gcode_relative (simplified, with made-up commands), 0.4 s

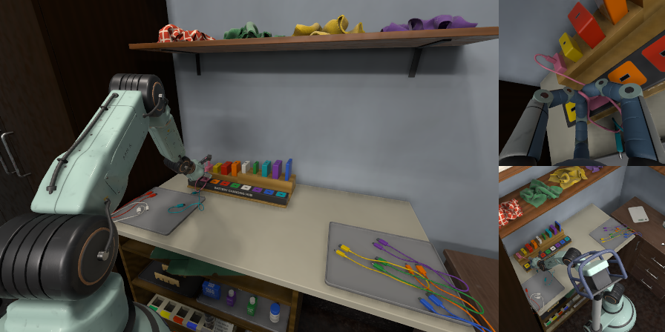R 696 227 75, 81 11 -58, -53 -29 -79, 3, tips 0 -2 134, 16 1 133, -9 4 131. Base. Camera -144 -360 551, 85 35 -40, 38 -93 0

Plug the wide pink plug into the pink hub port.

G91 G1 X-0.2 Y-0.6 Z-8.6 A0.0 B0.0 C0.0 S0.0
M100 (thumb) 0.0 2.0 -2.0
M100 (index) -3.1 -2.1 -3.1
M100 (middle) 3.3 -2.1 -3.1
